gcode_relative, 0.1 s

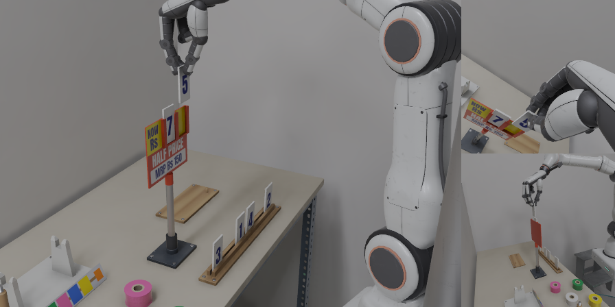R 626 -12 455, 6 3 -100, 96 29 6, 0, tips 22 56 177, 34 76 178, 9 76 178, -14 60 80, -31 59 72. Base. Camera -256 761 771, 63 -66 -41, -72 -69 1

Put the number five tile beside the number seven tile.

G91 G1 X2.3 Y0.3 Z-6.3
